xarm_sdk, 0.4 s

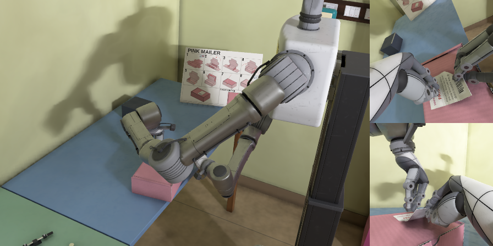R 465 44 107, 84 -15 -53, 33 -62 71, 0, tips 18 49 132, 26 56 135, 7 52 133, -11 47 130. L 536 53 108, -4 15 -99, -23 96 15, 0, tips 18 -44 134, 25 -55 135, 7 -54 135, -11 -56 131. Base. Camera 9 1306 1051, 27 -82 -51, -94 -33 3
right.set_servo_cartesian([464.5, 44.3, 107.1, 126.7, -27.9, 60.3])
right.set_gripper_position(0)
right.move_thumb(18.5, 49.0, 131.9)
right.move_index(25.7, 55.7, 134.9)
right.move_middle(6.6, 51.8, 133.4)
right.move_ring(-11.2, 47.0, 129.5)
left.set_servo_cartesian([535.7, 52.8, 108.1, 171.1, 0.0, -166.7])
left.set_gripper_position(0)
left.move_thumb(17.6, -44.5, 134.0)
left.move_index(25.2, -55.2, 135.4)
left.move_middle(6.7, -53.6, 134.9)
left.move_ring(-10.9, -55.6, 131.2)
base.move(0.0, 0.0, 0.0)

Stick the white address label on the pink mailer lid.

right.set_servo_cartesian([464.6, 44.5, 111.0, 126.7, -27.9, 60.3])
right.move_thumb(11.5, 70.2, 121.1)
right.move_index(19.1, 32.1, 121.1)
right.move_middle(6.1, 48.2, 131.1)
right.move_ring(-11.2, 46.6, 129.5)
left.set_servo_cartesian([535.1, 52.6, 87.5, 171.1, -0.1, -166.7])
left.move_thumb(17.6, -47.2, 133.5)
left.move_index(25.0, -53.2, 134.5)
left.move_middle(6.7, -53.5, 134.8)
base.move(0.0, 0.1, 0.0)
